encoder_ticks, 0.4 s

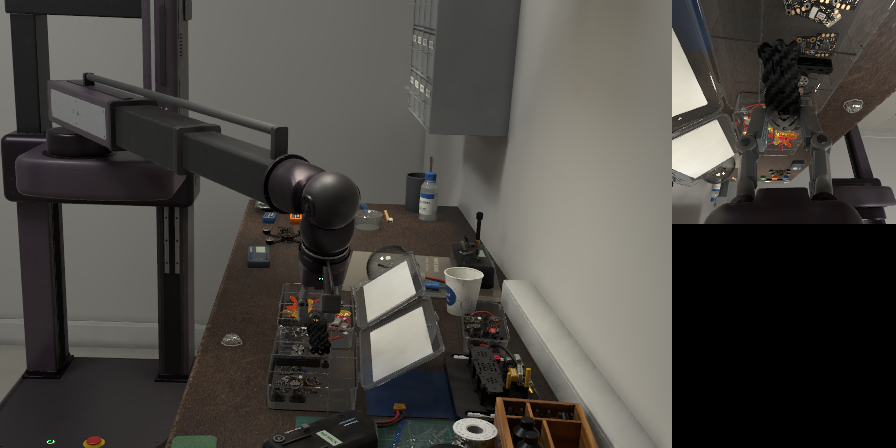R joints -33 262 262 9 -109 25, 820 539 83, -35 -6 -93, 17 -99 0, 26. Torso joints 525. Camera 1912 525 509, -97 3 -26, 2 100 4
1669,262,262,2146,805,2332,26,525

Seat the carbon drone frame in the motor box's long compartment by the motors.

1662,273,273,2247,769,2497,20,525
